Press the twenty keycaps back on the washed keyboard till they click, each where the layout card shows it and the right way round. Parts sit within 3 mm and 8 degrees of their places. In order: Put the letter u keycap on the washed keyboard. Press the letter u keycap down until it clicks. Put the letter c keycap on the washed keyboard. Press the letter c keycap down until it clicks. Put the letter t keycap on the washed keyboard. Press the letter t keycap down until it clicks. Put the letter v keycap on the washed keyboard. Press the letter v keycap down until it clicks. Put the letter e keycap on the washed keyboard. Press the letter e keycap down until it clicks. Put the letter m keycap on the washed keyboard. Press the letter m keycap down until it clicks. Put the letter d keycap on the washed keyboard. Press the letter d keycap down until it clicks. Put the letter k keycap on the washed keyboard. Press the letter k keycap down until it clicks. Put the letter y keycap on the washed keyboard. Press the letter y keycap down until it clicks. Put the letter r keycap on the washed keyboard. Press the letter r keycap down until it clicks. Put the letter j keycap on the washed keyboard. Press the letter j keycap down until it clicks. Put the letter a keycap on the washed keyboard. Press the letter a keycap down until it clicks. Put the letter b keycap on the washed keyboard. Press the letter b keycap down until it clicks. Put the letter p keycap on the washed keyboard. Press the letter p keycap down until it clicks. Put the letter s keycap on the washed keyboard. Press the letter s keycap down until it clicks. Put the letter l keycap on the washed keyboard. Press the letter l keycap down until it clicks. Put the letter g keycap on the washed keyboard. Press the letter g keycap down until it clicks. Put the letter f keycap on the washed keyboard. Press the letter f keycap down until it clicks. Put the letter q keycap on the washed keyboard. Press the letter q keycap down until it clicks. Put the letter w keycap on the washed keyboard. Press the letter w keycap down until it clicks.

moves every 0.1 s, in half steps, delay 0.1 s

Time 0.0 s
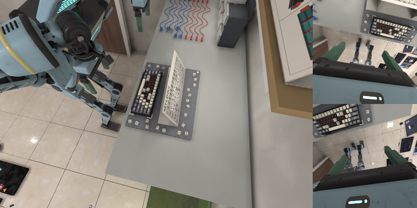C562 R443624342501600500476501403110e378573300 L484619418499600500476500403110e476584492

hold
R500494500e496490504 L500492500e513514495
R499478501e489470512 L497476500e529528486
R499460501500500497500e485452516 L497460500499500499500e533528479
R499452501e487444515 L499452501e526518475
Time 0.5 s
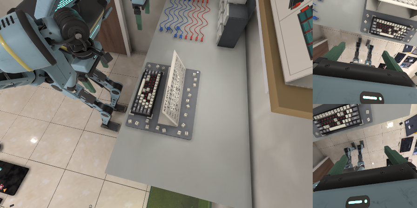C562 R443620343502600500476501403110e376568303 L483614418500600500476500403110e481588489

R499454499e491444513 L500456500e517502478
R501470499500500503500e499452510 L501472499501500501500e505488488
R504490498e503472506 L503492500
L503504500501500501500
